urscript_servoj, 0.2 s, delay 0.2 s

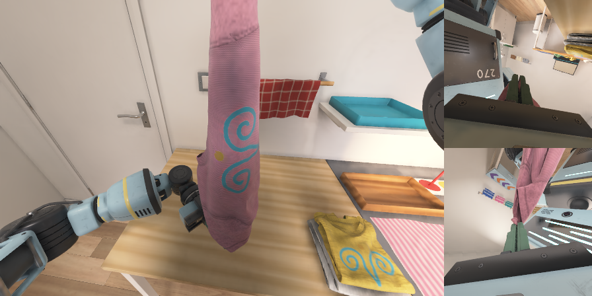R joints 135 -1 -29 41 128 -109 -73, 415 17 678, -53 75 -39, -54 -66 -53, 1. L joints 80 34 -70 94 144 -78 -87, 363 28 180, -67 -73 -15, 74 -67 0, 3. Torso joints 436. Base. Head 8 35. Camera 185 12 564, 81 11 -57, 14 -99 0
servoj([2.3639, -0.0241, -0.4979, 0.7093, 2.2279, -1.9035, -1.2733]) # right
rq_move(252) # right
servoj([1.3913, 0.5963, -1.2286, 1.6418, 2.5116, -1.3595, -1.5197]) # left
rq_move(248) # left
set_torso([0.436])
set_base([0.000, 0.000, 0.0000])
set_head([0.1392, 0.6097])

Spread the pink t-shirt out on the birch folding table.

servoj([2.3574, -0.0135, -0.4980, 0.7247, 2.2241, -1.8970, -1.2645]) # right
rq_move(255) # right
servoj([1.3913, 0.6108, -1.2235, 1.6478, 2.5100, -1.3559, -1.5160]) # left
rq_move(254) # left
